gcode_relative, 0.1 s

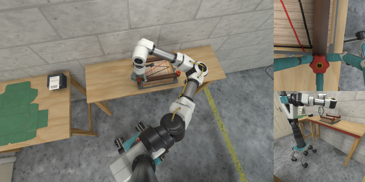R 439 -294 921, 0 0 -100, -64 77 0, 30, tips 0 -20 198, 19 10 199, -19 12 199. Base. Head -34 69. Camera 98 -42 1788, 30 -20 -93, -56 -83 0

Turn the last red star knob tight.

G91 G1 X0.4 Y-0.4 Z-0.1 A0.0 B0.0 C-12.1 S53.3
M100 (index) -0.2 1.3 0.0
